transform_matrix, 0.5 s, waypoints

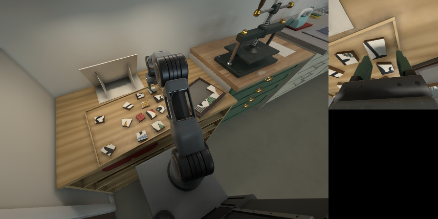R 601 -101 60, 0 -1 -100, -9 -100 1, 61. Base. Head -27 54. Camera 5 133 666, 52 -27 -81, -46 -89 0
matrix: 0.996 -0.091 -0.002 0.601 -0.091 -0.996 -0.006 -0.101 -0.002 0.006 -1.000 0.060; gripper: 0.061
base: 0.000 0.000 0.000
head: -0.476 0.943

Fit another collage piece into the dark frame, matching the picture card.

matrix: 0.996 -0.091 0.000 0.608 -0.091 -0.996 -0.002 -0.087 0.001 0.002 -1.000 0.051
